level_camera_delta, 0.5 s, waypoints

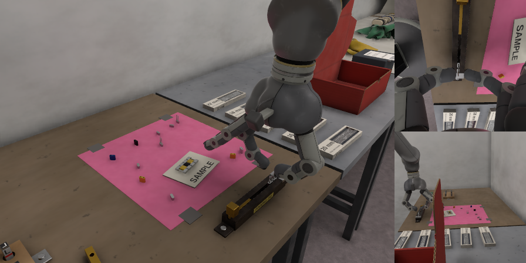R 131 332 447, -4 100 4, -72 -6 69, 13, tips 0 -19 158, 30 121 161, 0 17 160, -30 124 157. Base. Camera 379, 0 49 87, 100 0 0

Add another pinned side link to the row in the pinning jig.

R447494538500463500501t500500500i500501498m500500500r500500500 B500500500
